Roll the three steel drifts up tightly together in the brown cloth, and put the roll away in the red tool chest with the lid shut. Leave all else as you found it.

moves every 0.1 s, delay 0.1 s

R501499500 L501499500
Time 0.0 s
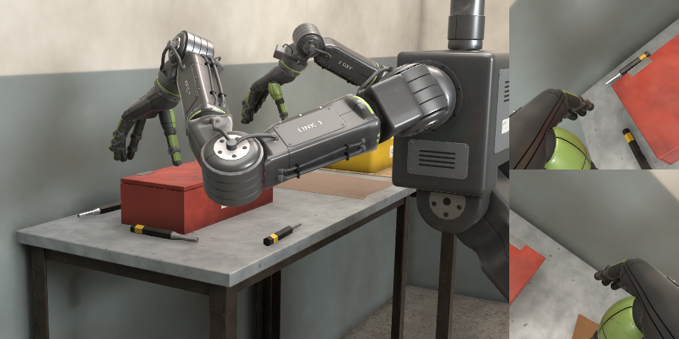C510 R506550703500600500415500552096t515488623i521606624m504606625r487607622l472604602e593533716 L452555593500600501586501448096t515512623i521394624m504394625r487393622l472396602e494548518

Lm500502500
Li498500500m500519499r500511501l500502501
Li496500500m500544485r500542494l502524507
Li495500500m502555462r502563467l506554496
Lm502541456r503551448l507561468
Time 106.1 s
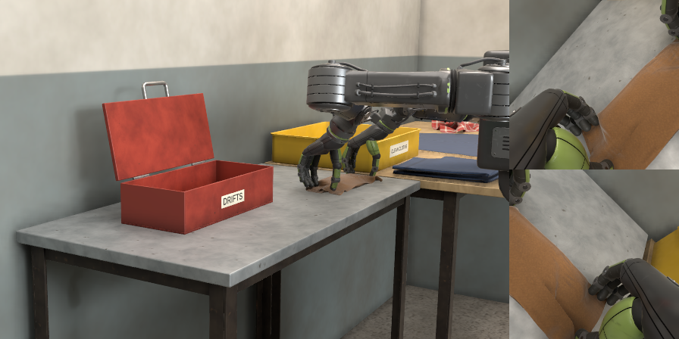C510 R571591748500600500408500538046t515516624i521577625m504577625r488578622l473580610e665549767 L543590707500600500569500428046t515484624i521423625m504423625r488422622l472421609e538525616

R501511498 L501512498i500499501
R501510499 L501510498m500499501
R501509499i500501501 L501508498
R501508499m500501502
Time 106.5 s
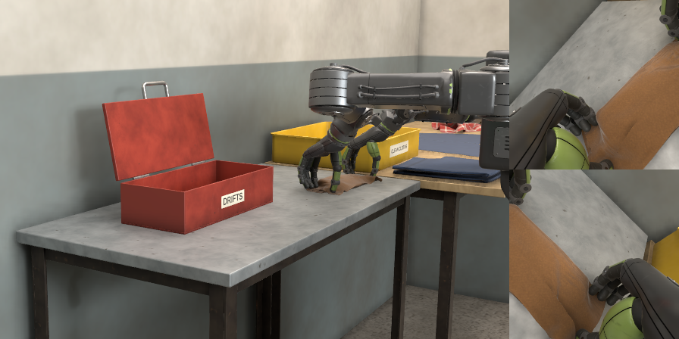C510 R571591748499600500408499538045t514516624i521577625m504577624r488578622l473580610e665549767 L543591707499600501569501428046t515484624i520423625m504423625r488422622l472421609e538526616

L501507499
Rt501501501 Lt500499500i501499500
R502508499 Lm500499501
Rm500503502
Rt501506500i500495500m500496501r500495500l500497500 Lt500495500i501504501m500504501r500505500l500505500
R501507499i500494500
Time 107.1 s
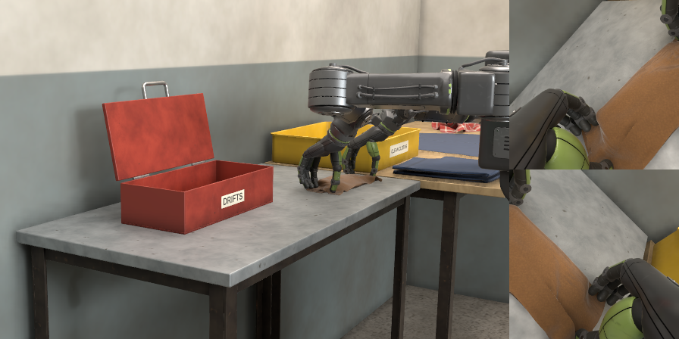C510 R571591748499600500408499538044t515517625i521576626m504576625r488577622l473580610e665549767 L543591707499600501569501428044t515483624i521423625m504424625r488423622l472422609e538526616

Ri500494499m500495500r500495500l500497500 L501506498t500495500i500505500m500504500r500505500l500505500
R502506499t500505499i500494499m500495500r500495500l500497500 Lt500496500i500506500m500505500r500505500l500505500
Rt500505500i500494500m500495501r500495500l500497500 L502505498t500496500i500506500m500505500r500505500l500505500
R502505499i500496500m500496501r500495500l500497500 L502505498t500496500r500505500l500505500
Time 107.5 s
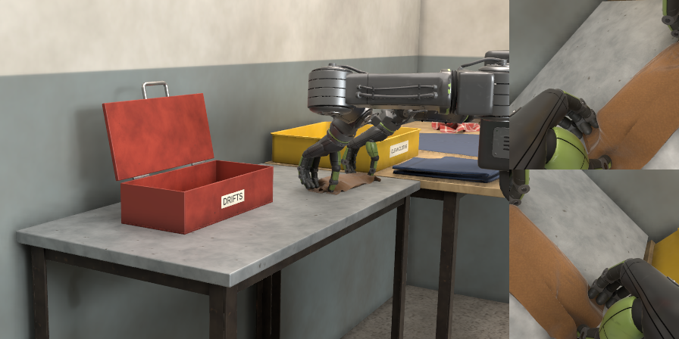C510 R571591748500600500408500538033t515522624i521571625m504570625r488571622l473576610e665549767 L543591707499600501569501428035t515478624i521427626m504429625r488429622l472428609e538526616

Rt500504500i500496500m500496501r500495500l500497500 Lt500496500i500506500m500504501r500505500l500505500
Rt500505500i500495500m500496500r500495500l500496500 Lt500496500i500506500m500504501r500505500l500505500
Rt500505500m500496500r500495500 Lt500496500i500507500m500504501r500505500l500505500
Rt500505500i500495500m500496501r500495500l500496500 Lt500495500i501507499m500505500r500505500l501506500
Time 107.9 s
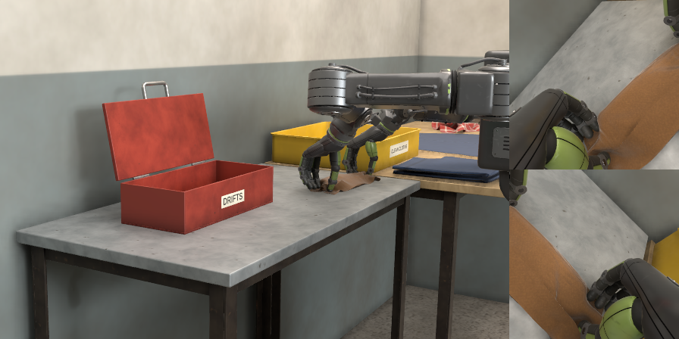C510 R571591748499600500408499538021t515528625i521566626m504563625r488564622l472571610e665549767 L543591707500600501569501428024t515473624i520434626m504436625r488436622l472435609e538526616

Rt500505500i500494500m500496501r500495500l500495500 Lt500495500i501507499m500505500r500505500l501506500
Rt500505500m500496501r500495500l500495500 Lt500495500i500506500r500505500l500506500
Rt500505500i500494500m500496501r500495500l500494500 L501504497t500495500i500505500m500504501r500505500l500505500
R503505499t500505500i500494500m500496501r500495500l500494500 Lt500494500i500506500m500504501r500505500l500505500
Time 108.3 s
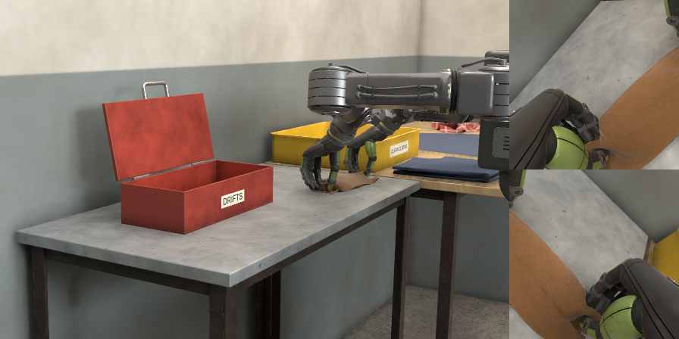C510 R571591748499600500408499538012t515533625i521561626m504558625r488558622l472566610e665549767 L543591707500600501569501428015t515470625i521439626m504440625r488442622l472441609e538526616

Rt499506499i500494499m500495500r500495500l500494500 Lt500494499i500501499m500504500r500505500l500505500
Rt499506499i500493499m500495500r500495500l500494500 L501505497t500493499m500505500r500505500l500505500
Rt499506499i500493499m500495500r500495500l500494500 Lm500505500r500505500l500506500
Ri500497500r500495500l500494500 Lt500495500r500505500
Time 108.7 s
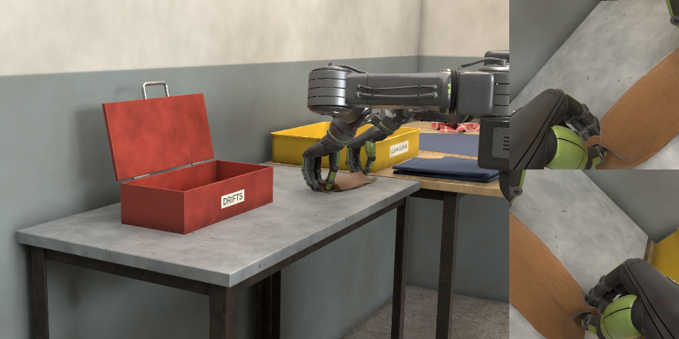C510 R571591748499600500407500538003t515536625i521556626m504552625r488551622l472558610e665549767 L543591707500600501569500428006t515464624i521440625m504446625r488449622l472448610e538526616

Rt500510497i500494498m500498499l500492499 Lt500495500i500499500m500499500r500505500
R503505499t503528488i499485493m500493496r500497500l500493499 Lt500494500
Rt505542477i498476489m501488494 Lt501489496i500504499m500503499r500497500l500496500
Rt506544473i498475487m501487493 Lt503473488i500513496m500509497
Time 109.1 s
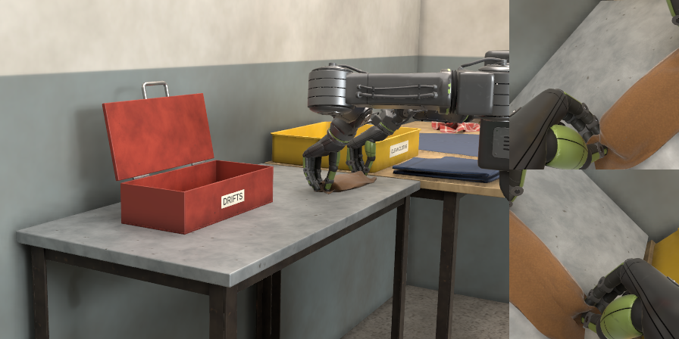C510 R571591748500600500407500538000t516539624i521555626m504552625r488547622l472549609e665549767 L543591707500600500569500428004t516461625i521439625m504445625r488453622l472450609e538526616

Lt505460476i499522491m500514494
Lt505459474i499522490m501514493r500499500
hold
Lt504462476m501512494
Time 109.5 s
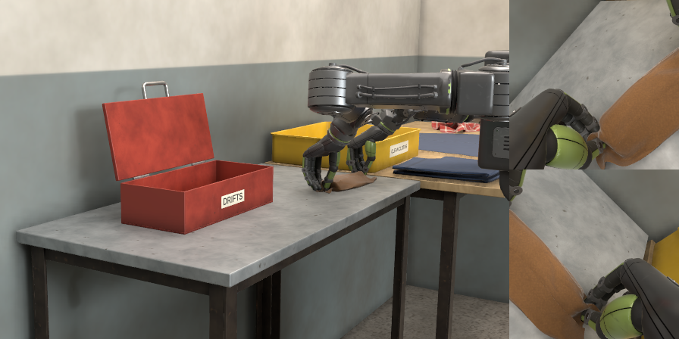C510 R571591748500600500407500538000t517540624i521555626m508552625r488547622l472549609e665549767 L543591707500600500569500428000t519456623i521441625m507448625r488449622l472447609e538526616

hold
hold
Li499523490
Lr500501500l500501500
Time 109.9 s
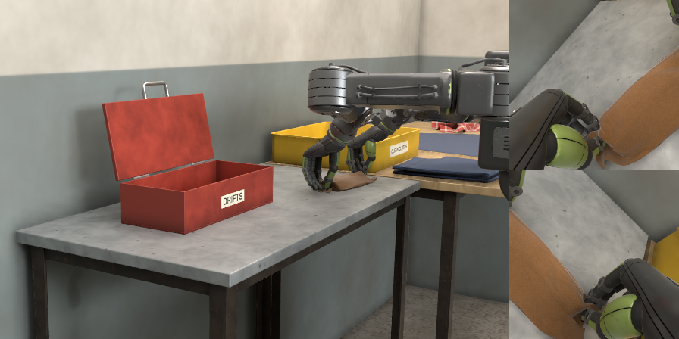C510 R571591748500600500407500538000t517540624i521555626m508552625r488547622l472549609e665549767 L543591707500600500569500428000t519455623i520440625m503452623r488449622l472447609e538526616

hold
Li502525489
hold
R501504499 L499503498
R501498499 L499497498
R501492498 L499491498
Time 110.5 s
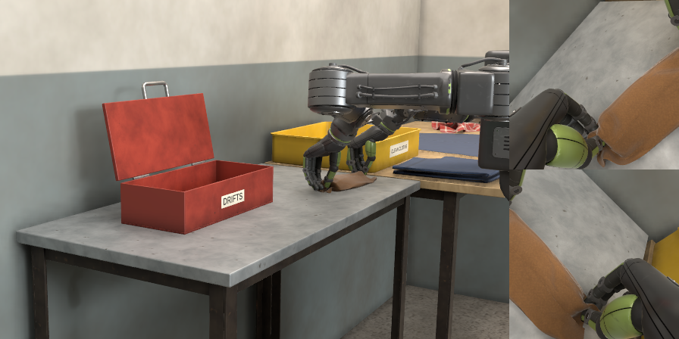C510 R571591748500600500408500538000t517540624i521555626m508552625r488547622l472549609e665549767 L544590707500600500569500427000t518454622i517439625m503453623r488450622l472448609e538526616

R500487498 L500486499t503464476i503527489m502508496r500501500l501501500
R500485497 L501484500
R499484496 L502484501m501505498
R499484497 L502483501r500501500l500501500
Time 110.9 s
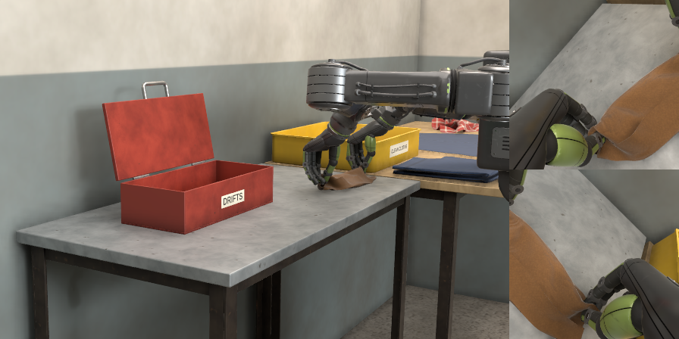C510 R571586748501600499408501538000t517540624i521555626m508552625r488547622l472549609e664547767 L543586707500600499569499428000t521450621i519436626m505458620r488451622l473449609e538523616

R499483498 L502483501i500530487
R500485498 L501485500
R500490498 L501490500
Lm500503498
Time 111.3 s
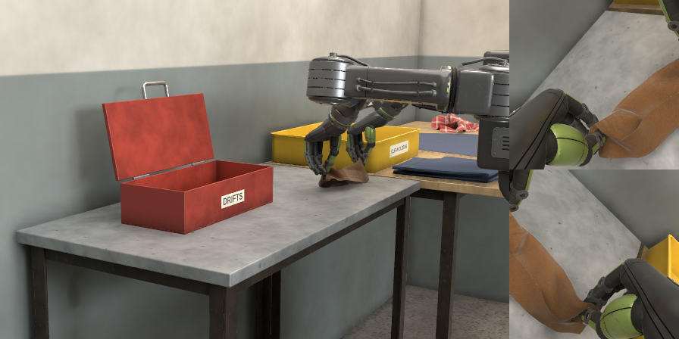C510 R571581747501600499408501538000t517540624i521555626m508552625r488547622l472549609e663545768 L544580708500600499569499428000t522450621i521436627m505459620r488452622l472450610e538520617

Lt500468478
hold
hold
hold
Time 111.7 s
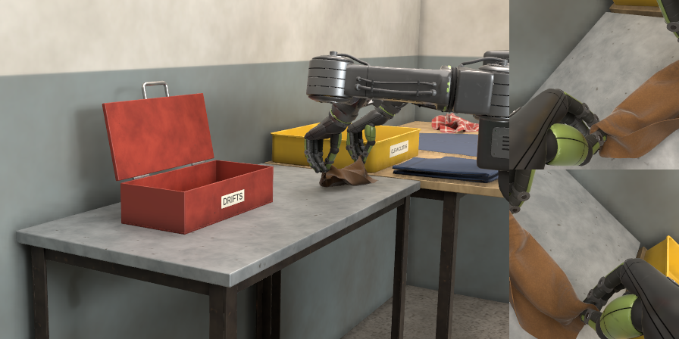C510 R571580747501600499408501538000t517540624i521555626m508552625r488547622l472549609e663545768 L544580708500600499569499428000t523449621i522436627m505458621r488452622l472450610e538520617

hold
hold
hold
hold
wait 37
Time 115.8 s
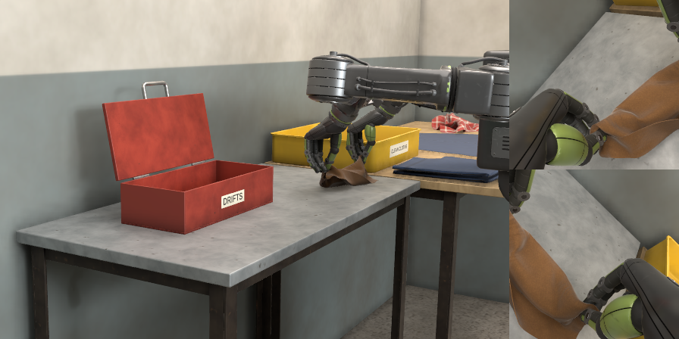C510 R571580747501600499408501538000t517540624i521555626m508552625r488547622l472549609e663545768 L544580708500600499569499428000t523449621i522436627m505458621r488452622l472450610e538520617

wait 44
R501483499 L500483498
R501468499 L500467499e501480497
R501460498 L500459499
R501461498 L501461498
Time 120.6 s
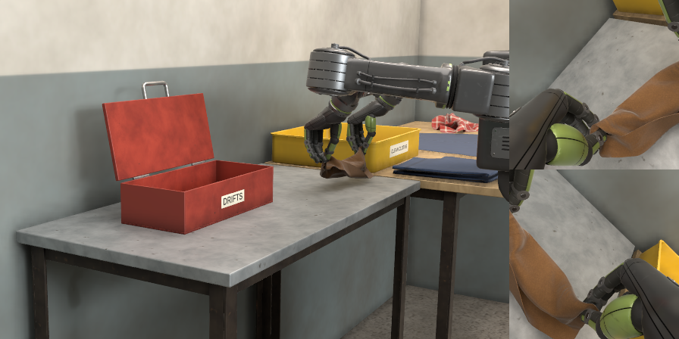C510 R571572747501600499408501538000t517540624i521555626m508552625r488547622l472549609e662542768 L544571708500600499569499428000t523449621i522436627m505458621r488452622l472450610e538516616

R500461499 L500462498
R500462499 L500462499
R500461499 L500461499
R501464499 L501463499e505480500
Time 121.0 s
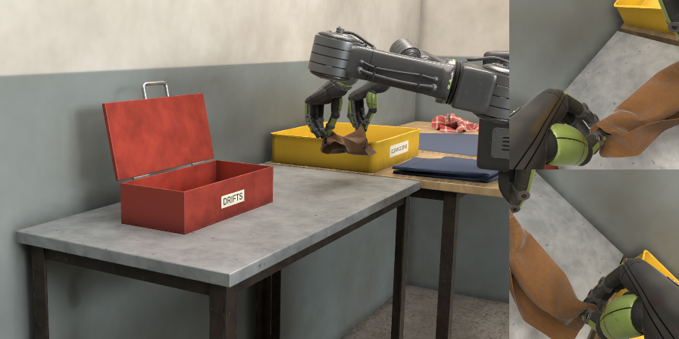C510 R571555747501600499408501538000t517540624i521555626m508552625r488547622l472549609e657534769 L544554708500600499569499428000t523449621i522436627m505458621r488452622l472450610e540507615

R501476499 L501476499
hold
hold
hold
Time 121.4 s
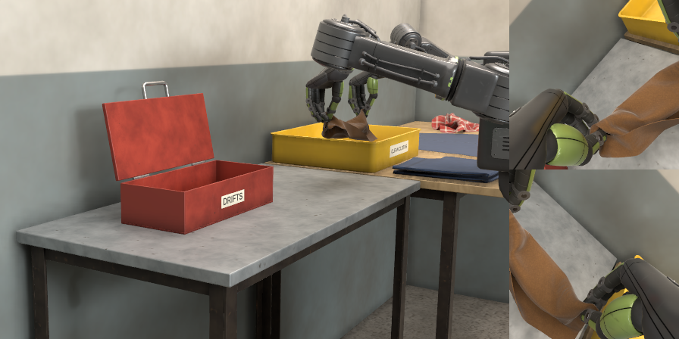C510 R571549747501600499408501538000t517540624i521555626m508552625r488547622l472549609e656532769 L544548708500600499569499428000t523449621i522436627m505458621r488452622l472450610e541503615

R500498498 L500498498
hold
hold
hold
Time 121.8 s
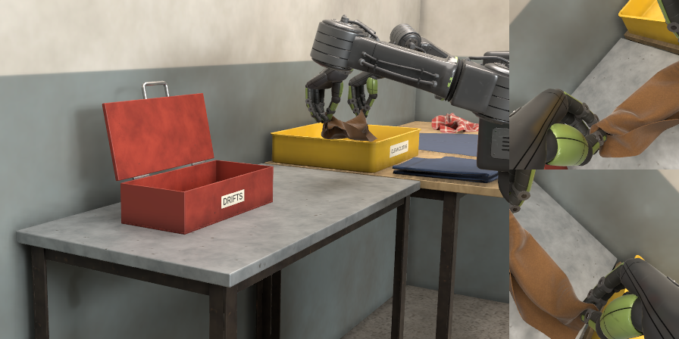C510 R571549747501600499408501538000t517540624i521555626m508552625r488547622l472549609e656532769 L544548708500600499569499428000t523449621i522436627m505458621r488452622l472450610e541503615

B501501502
B504504511
B510509526
B516515542
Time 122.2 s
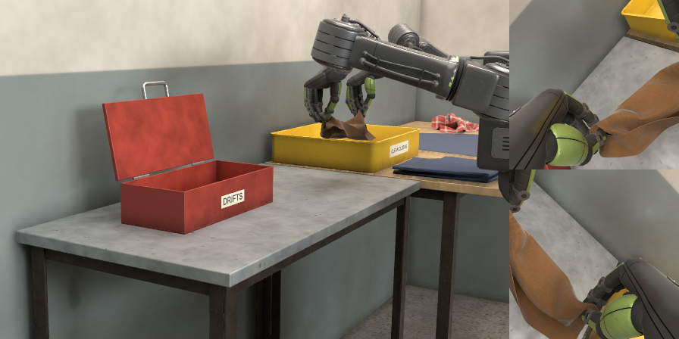C510 R565549744500600499406501535000t517540624i521555626m508552625r488547622l472549609e649532768 L540548704500600499572500430000t523449621i522436627m505458621r488452622l472450610e539503611

B521521555
B524525564
R500498497501500500500 B525527569
B525527570
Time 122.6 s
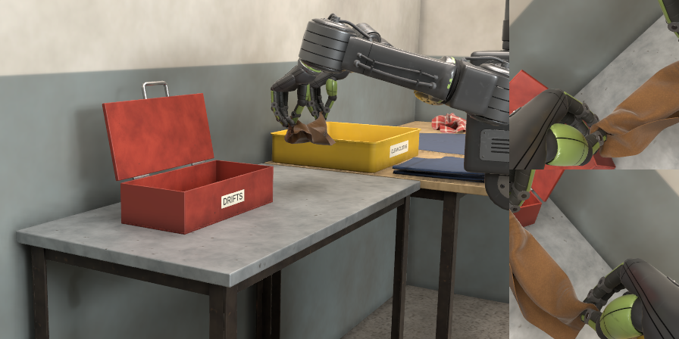C510 R537549725501600499402501520000t517540624i521555626m508552625r488547622l472549609e622532764 L518549682501600499582499442000t523449621i522436627m505458621r488452622l472450610e534503594

B524525567
B522522559
B518518548
B513513533
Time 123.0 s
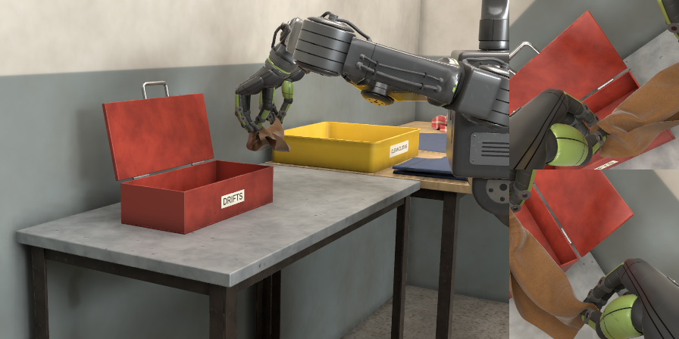C510 R510549698501600500400501501000t518540624i521555626m508552625r488547622l472549609e584532752 L499548652501600500591499459000t523449621i522436627m505458621r488452622l472450610e531503567

B506506517
R503497502
hold
hold
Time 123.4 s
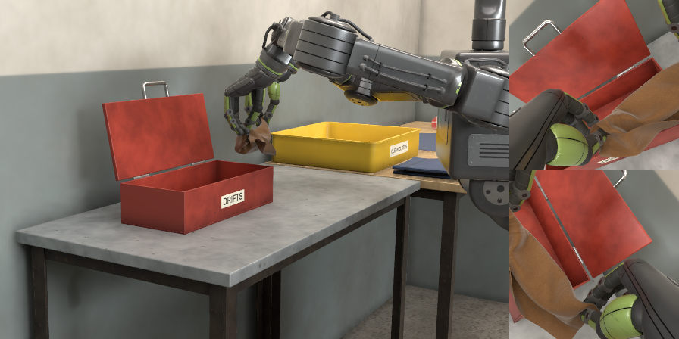C510 R504549690501600500400501496000t518540624i521555626m508553625r488547622l472549609e572532746 L496548644501600500593499463000t523449621i522436627m505458621r488452622l472450610e531503558

hold
hold
hold
hold
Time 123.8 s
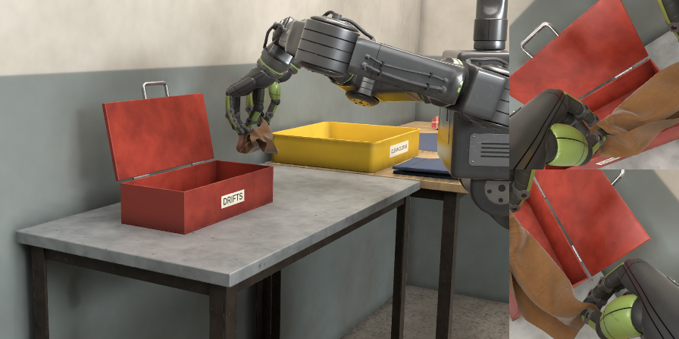C510 R504549691501600500400501497000t518540624i521555626m508553625r488547622l472549609e573532746 L496548644501600499593499463000t523449621i522436627m505458621r488452622l472450610e531503559

hold
hold
R501498499 L501498499
hold
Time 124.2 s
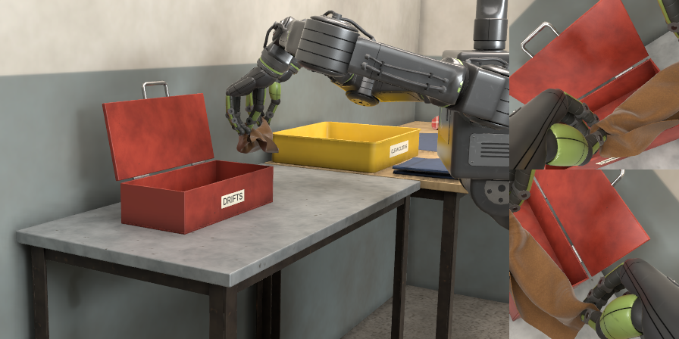C510 R504549691501600500400501497000t518540624i521555626m508553625r488547622l472549609e573532746 L496548644500600499593499463000t523449621i522436627m505458621r488452622l472450610e531503559

hold
hold
hold
hold
hold
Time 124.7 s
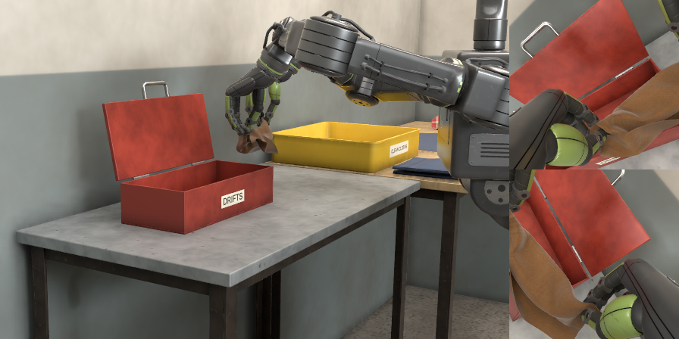C510 R504549691501600500400501496000t518540624i521555626m508553625r488547622l472549609e573532746 L496548644501600499593499463000t523449621i522436627m505458621r488452622l472450610e531503559

R501498499
R500498498 L498498497
R492499491500504500500 L485499492500504500500
R482500483500508500500 L471500486500508500500
R477500478500509500500 L463501482501509500500
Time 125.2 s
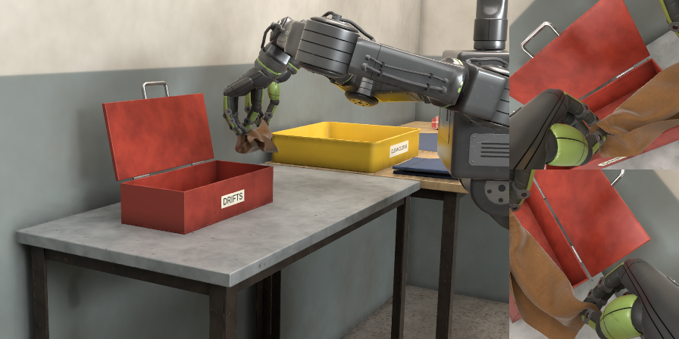C510 R502550689501600500400501500000t517540624i521555626m508552625r488547622l472549609e568532742 L492549643501600499591499459000t523449621i522436627m505458621r488452622l472450610e531505557

R477499477500509500500 L462501481501509500500
R479500478501509500500 L464499483500509500500
R479499479501510501500 L465499484500509501500
R479499479500510501500 L465499485501510501500e498507503
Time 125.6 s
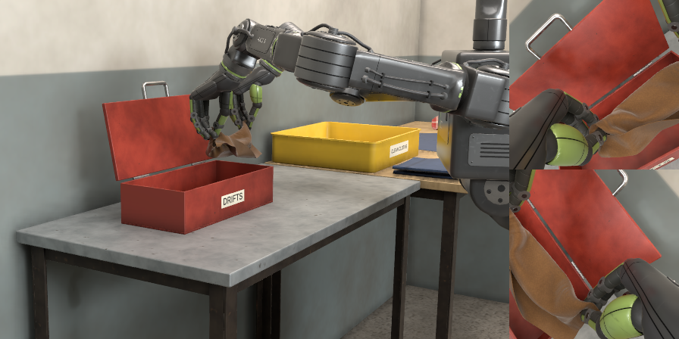C510 R492551680502600500401502514000t517540624i521555626m508552625r488547622l472549609e557530731 L475550635501600499585498447000t523449621i522436627m505458621r488452622l472450610e530511555

R478500479500509501500 L464500485501510501500
R478500478500509501500 L464500485500509501500
R479500479500509500500 L466500486500509500500
R488499487 L480499492
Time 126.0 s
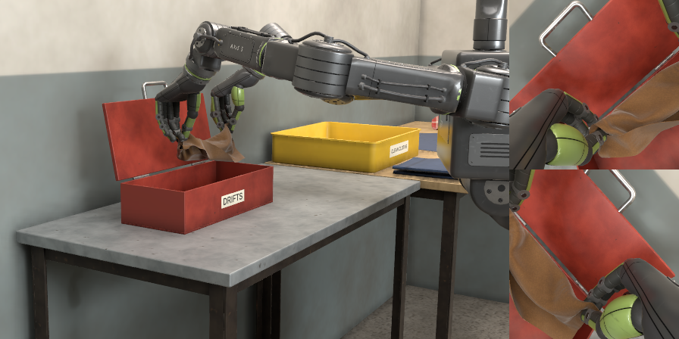C510 R482551670501600500404501528000t517540624i521555626m508552625r488547622l472549609e549528719 L459551629501600499577499436000t523449621i522436627m505458621r488452622l472450610e529514560

R497498496500502501500 L494498497500502501500
hold
hold
hold
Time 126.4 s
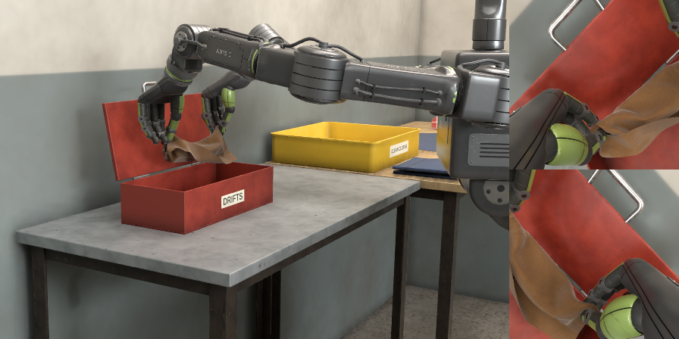C510 R479552668501600500405501531000t517540624i521555626m508552625r488547622l472549609e548528717 L455551627501600499574499433000t523449621i522436627m505458621r488452622l472450610e528514561

hold
hold
hold
R502497500
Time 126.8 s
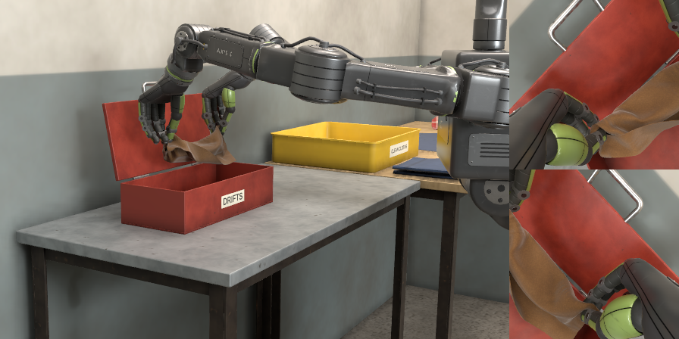C510 R479552668501600500405501531000t517540624i521555626m508552625r488547622l472549609e549528717 L455551627500600499574499433000t523449621i522436627m505458621r488452622l472450610e529514561

hold
hold
hold
hold
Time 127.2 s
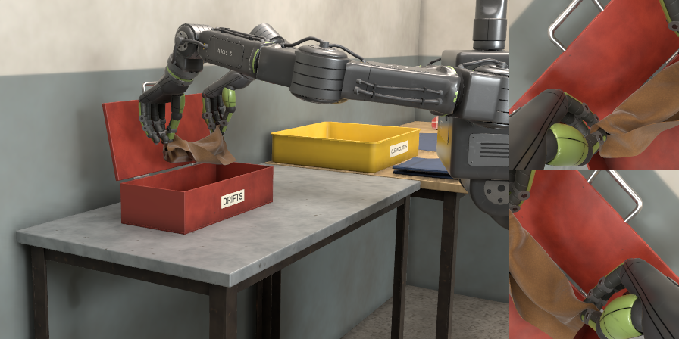C510 R479552668501600500405501531000t517540624i521555626m508552625r488547622l472549609e549528717 L455551627500600499574499433000t523449621i522436627m505458621r488452622l472450610e528514561

hold
hold
hold
hold
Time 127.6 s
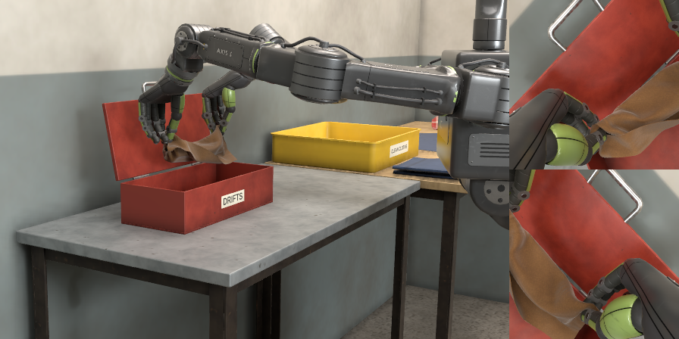C510 R479552668501600500405501531000t517540624i521555626m508552625r488547622l472549609e548528717 L455551627500600499574499433000t523449621i522436627m505458621r488452622l472450610e528514561

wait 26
R499514502500499500500 L501513501500499500500
R497530504500498500500 L500529503
R497538504 L499538503500499500500
R498536503e505523503 L499537502
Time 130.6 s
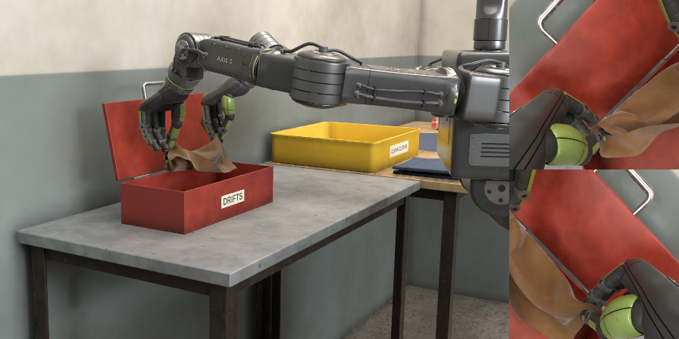C510 R478558669501600500405501530000t517540624i521555626m508552625r488547622l472549609e549531719 L455557628501600499575499434000t523449621i522436627m505458621r488452622l472450610e528518561

R502534500 L503534499
R507530497 L507530496e501512493
R513521493 L513521493e504509485
R518514491 L518513490e505506479
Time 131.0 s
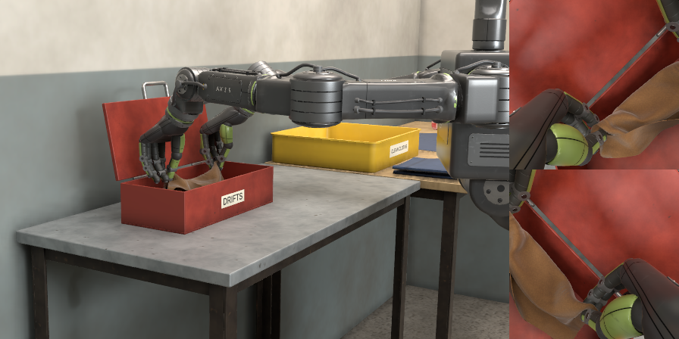C510 R479575669501600500404501529000t517540624i521555626m508552625r488547622l472549609e552541720 L456574627501600499575499434000t523449621i522436627m505458621r488452622l472450610e529526557

R519510490 L520510489501499500500
R518511490 L518511490
R511512494 L510511495
R504516498 L504515498
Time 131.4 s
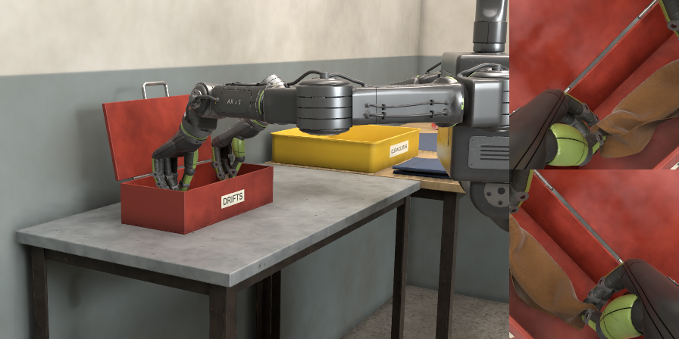C510 R486580665500600500404500529000t517540624i521555626m508552625r488547622l472549609e553545721 L463580624500600500576500435000t523449621i522436627m505458621r488452622l472450610e531528549

R500516501 L500517501
R499514501 L499514501
R500508501 L500508501
hold
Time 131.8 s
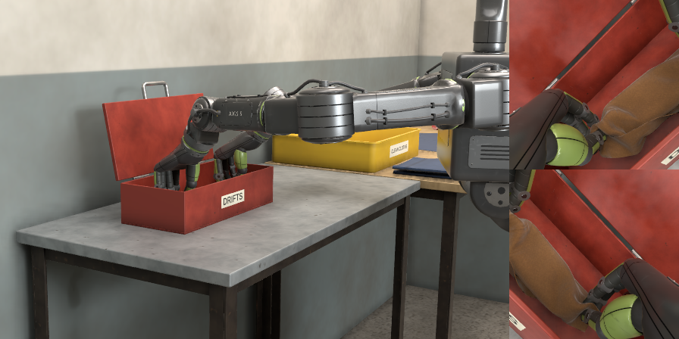C510 R486587665501600500404501530000t517540624i521555626m508552625r488547622l472549609e554548721 L463586624501600500576499435000t523449621i522436627m505459621r488452622l472450610e531531550

hold
hold
Rt504541475 Lt499469479
R501498500t502529484i499483492m497493495r499506500l499505501 L501498500t497481488i498523491m499497501r499495500l499495500
Rt499505496i500502498m496506499r499513500l499515501 Lt494506500i499507497m500484504r499486500l499488501
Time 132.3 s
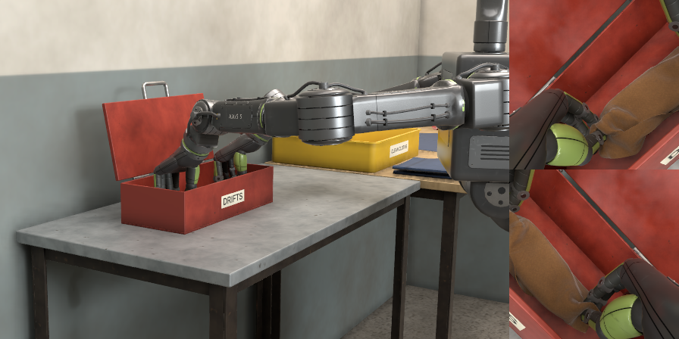C510 R486587665501600500404501530000t517540624i521555626m508552625r488547622l472549609e554548721 L463587624501600500576499435000t523449621i522436627m505459621r488452622l472450610e531531550

Rt498486500i499513499m498513499r499521500l500521501 L501497500t492524503i499497498m499478504r500482500l499480500
R500497499t497482501i498515499m499516500r500518500l501516500 Lt493528504i500494499m499480503r501487500l501485500
Rt498481502i498513500r501510500 L501497500t495525503i500492500m499479502r501491500
R501495500t499492501i499505501m499505501r501504500l501504499 L501495499t499510501i500494500m499484501r500495500l501496499
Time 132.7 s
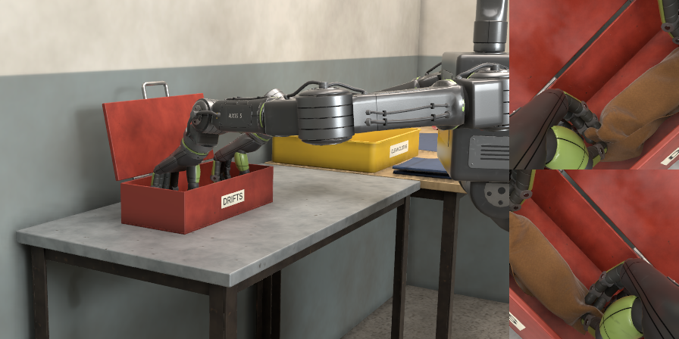C510 R486587665501600500404501529018t516532623i521565625m505564624r487566622l471568610e554548721 L463586624501600500576499435016t516468624i521434625m504439624r487435622l472432610e531531550

R501492501i500500501 L501492500t500501500i500499500
R501482501t500501500 L501482500i500501500m500501500
R501471500 L502471500m500506500
R501459500 L501459500t500499500
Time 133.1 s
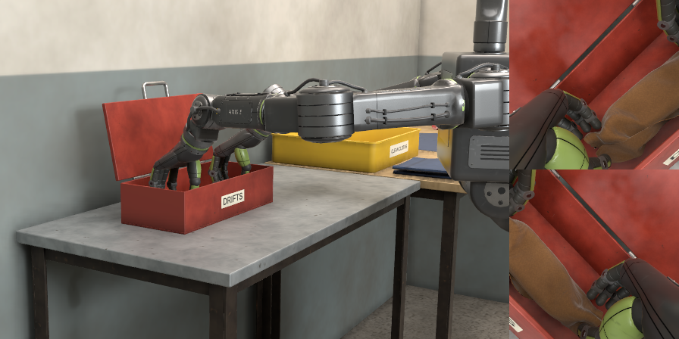C510 R486583665501600500404501529031t515523624i521570626m504570625r488570622l472572609e553546721 L463583624501600500576499435035t515477624i521429625m504425625r487430622l473428609e531529550

R502452501 L501451501500500501500
R504453506 L501446505503498505500e501475499
R508459512 L500446510506496508500
R515472523 L497450519507495510500
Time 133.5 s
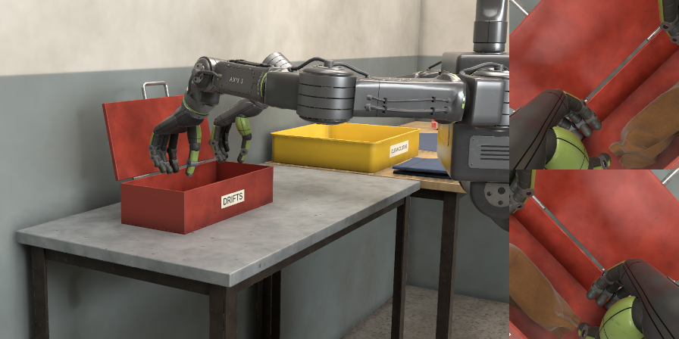C510 R487563667501600500404501529030t515524624i521569626m504569625r488570622l472572609e551534722 L463560625496600503577505437030t515476624i521430625m504430625r487430622l472428609e531518549

R520485533 L494455529507495511500
R523494539e525504533 L492458535507495511500
R524498540e527507531 L491459536507495510500
R524498539e529503530 L492459536508496510500
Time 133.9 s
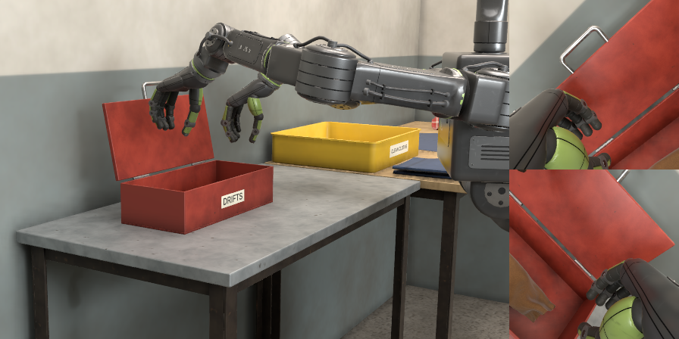C510 R495557681500600500404500529030t515524624i521569626m504569625r488570622l472572609e561534735 L459541637480597512579523444030t515476624i521430625m504430625r487430622l472428609e530512557

R524498538 L492460536508495511500
R524498537 L492461535507495511500
R522498534 L491463534507495511500
R514498521 L486477532506496509500
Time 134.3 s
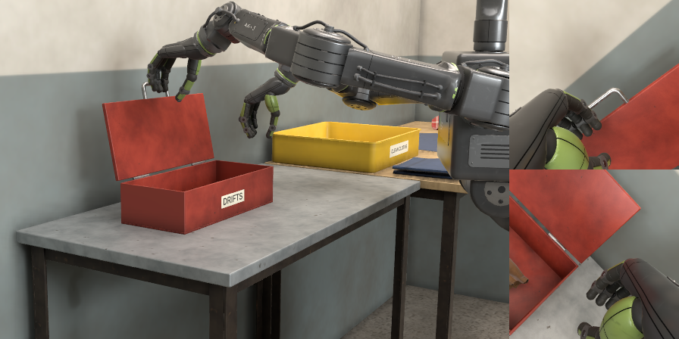C510 R505557698500600500404500529030t515524624i521569626m504569625r488570622l472572609e575534748 L454524654464591520578541453030t515476624i521430625m504430625r487430622l472428609e529506570

L481493529505497507500
L486501516e501502524
L495501503
hold
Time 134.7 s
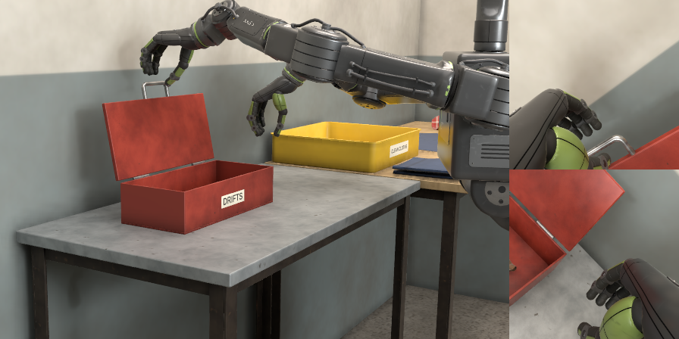C510 R507557701501600500404501529030t515524624i521569626m504569625r488570622l472572609e577534749 L448521664457587523576549458030t515476624i521430625m504430625r487430622l472428609e529507579

hold
hold
R501499500
hold
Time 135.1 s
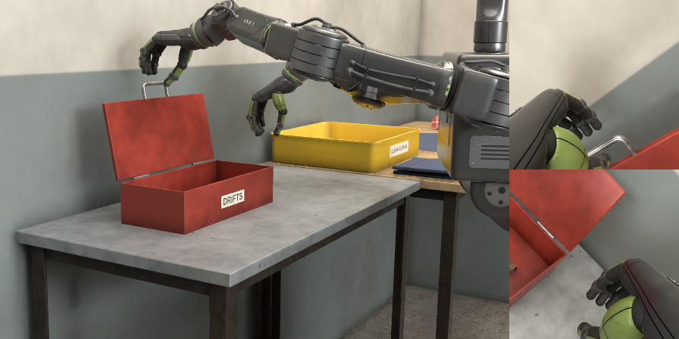C510 R507556701501600500404501529030t515524624i521569626m504569625r488570622l472572609e577534749 L448521664456587523576550458030t515476624i521430625m504430625r487430622l472428609e529506579

R500499500
R501499500
hold
R501499499
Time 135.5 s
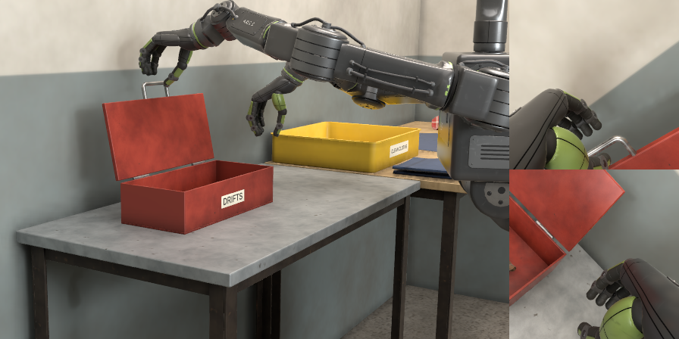C510 R507557702501600500404501529030t515524624i521569626m504569625r488570622l472572609e577534749 L448521664456587523576550458030t515476624i521430625m504430625r487430622l472428609e529506579

L501499499
L499502500t500490500i500510500m500510500r500506500l500510500
L496508502t500496499i500501500m500501500r500505500l500505500
L495512502t500496500i500503500m500503500r500505500l500504500
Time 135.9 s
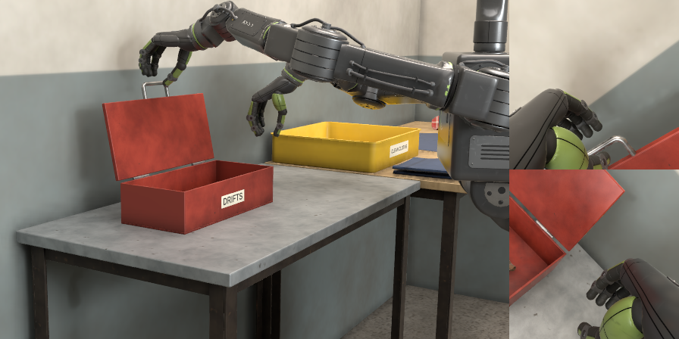C510 R507557702501600500404501529030t515524624i521569626m504569625r488570622l472572609e577534749 L447522664456587524576550458021t515472625i521435626m504435625r487433622l472433609e529507580

L495512502t500496500i500505500m500505500r500506500l500504500
L497508501t500497500i500505500m500505500
L499504500t500496500i500505500m500505500
L500501499t500495499i500503499m501501499
